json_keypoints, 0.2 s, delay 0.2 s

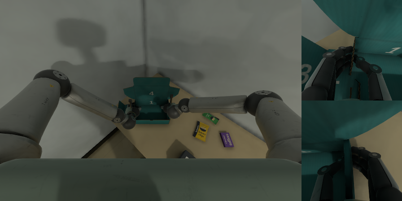R 549 -130 28, 60 -1 -80, -1 -100 0, 4, tips 0 -15 143, 23 6 146, 0 6 146, -23 7 144. L 542 117 44, 78 -1 -62, 1 -100 2, 0, tips 0 8 144, 23 -5 146, 0 -6 146, -23 -8 147. Base. Head 0 57. Camera 122 -1 774, 54 0 -84, 0 -100 0
{"right": {"points": [477.6, -128.5, 124.4, 549.5, -117.7, 28.2, 549.2, -141.5, 28.2], "thumb": [0.0, -15.4, 143.5], "index": [23.0, 6.1, 146.4], "middle": [0.0, 6.1, 146.2], "ring": [-23.0, 6.8, 143.9]}, "left": {"points": [447.6, 117.6, 119.1, 541.6, 107.0, 44.6, 541.4, 127.0, 44.2], "thumb": [0.0, 8.4, 144.3], "index": [23.0, -4.8, 145.6], "middle": [0.0, -6.4, 146.3], "ring": [-23.0, -8.0, 146.6]}, "base": [0.0, 0.0, 0.000], "head": [0.000, 0.995]}

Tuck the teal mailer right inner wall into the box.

{"right": {"points": [467.1, -126.2, 105.0, 546.6, -116.9, 15.1, 546.4, -136.9, 15.1], "thumb": [0.0, -7.4, 140.3], "index": [23.0, -0.9, 143.7], "middle": [0.0, -0.4, 143.7], "ring": [-23.0, 5.1, 144.7]}, "left": {"points": [442.3, 117.9, 110.3, 534.6, 106.8, 33.9, 534.6, 126.8, 33.6], "thumb": [0.0, -13.7, 132.2], "index": [23.0, 6.6, 140.3], "middle": [0.0, 5.5, 140.2], "ring": [-23.0, 3.6, 141.3]}, "base": [0.1, 0.1, 0.000]}
